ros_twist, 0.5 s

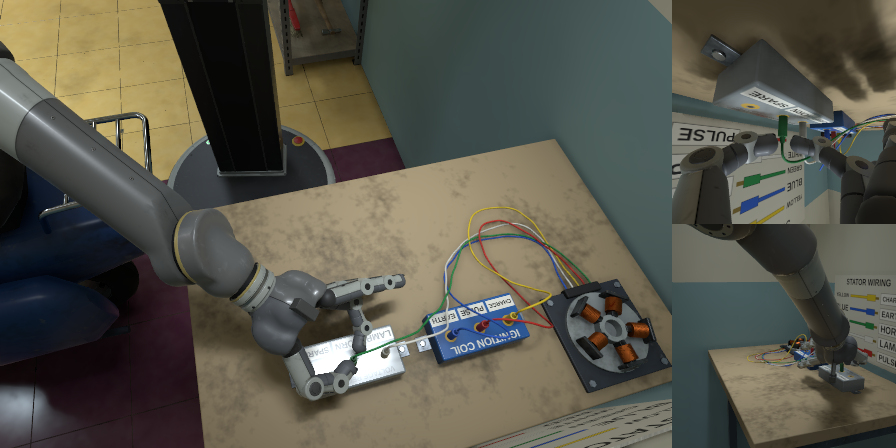R 719 269 67, 40 73 -55, -87 49 0, 14, tips 0 -19 158, 30 124 157, 0 18 160, -30 125 157. Camera 824 208 674, -47 6 -88, 5 100 4

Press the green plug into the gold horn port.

twist: {linear: {x: -0.070, y: -0.083, z: 0.095}, angular: {x: -0.13, y: 0.07, z: -0.01}}
gripper: {position: 0.040}
thumb: {thumb_x: 0.000, thumb_y: -0.022, thumb_z: 0.003}
index: {index_x: 0.000, index_y: 0.000, index_z: 0.000}
middle: {middle_x: 0.000, middle_y: 0.023, middle_z: 0.000}
ring: {ring_x: 0.000, ring_y: 0.000, ring_z: 0.000}
